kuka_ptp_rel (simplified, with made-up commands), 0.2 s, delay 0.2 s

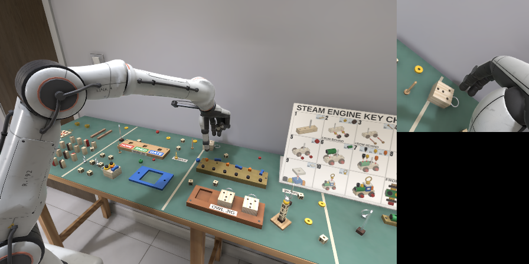R joints 33 21 85 7 42 -47, 681 -338 83, 2 -11 -99, 99 -15 4, 110, tips 21 1 177, 34 132 178, 9 132 178, -14 57 94, -30 56 85. Torso joints 364. Camera -124 -455 530, 87 19 -45, 23 -97 2

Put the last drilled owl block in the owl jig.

PTP_REL {A1 0.00, A2 0.83, A3 -0.50, A4 1.22, A5 0.44, A6 -2.09}
